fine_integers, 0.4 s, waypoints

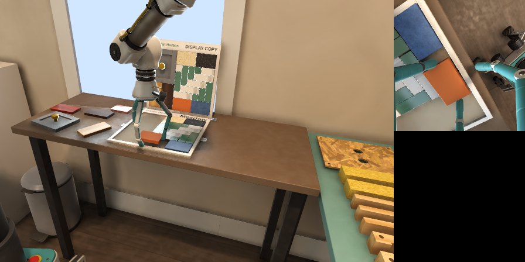R 239 -450 40, -4 1 -100, -24 97 2, 84, tips 0 -52 200, 35 20 199, -46 27 200. Base. Camera -523 -583 477, 88 -4 -47, -2 -100 5
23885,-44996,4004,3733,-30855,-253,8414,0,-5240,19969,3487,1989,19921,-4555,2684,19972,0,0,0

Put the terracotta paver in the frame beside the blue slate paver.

23885,-44996,3404,3609,-30947,-222,6921,0,-4512,19892,3453,1979,19916,-3703,1547,19872,3,58,2
